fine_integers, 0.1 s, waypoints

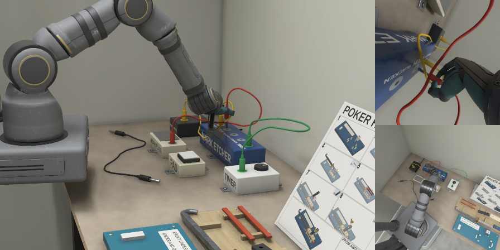R 568 311 113, 84 43 -34, -46 89 -1, 3, tips 16 26 90, 15 47 91, 6 38 52. Base. Camera 222 -1377 558, 13 95 -27, 99 -13 1
56799,31055,11258,-4617,18721,3133,345,1623,2646,8982,1543,4744,9133,569,3758,5230,0,0,0

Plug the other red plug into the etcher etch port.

57013,30999,10551,-4612,18723,3123,0,1695,3344,8676,1674,4031,8724,568,3763,5310,66,-64,5
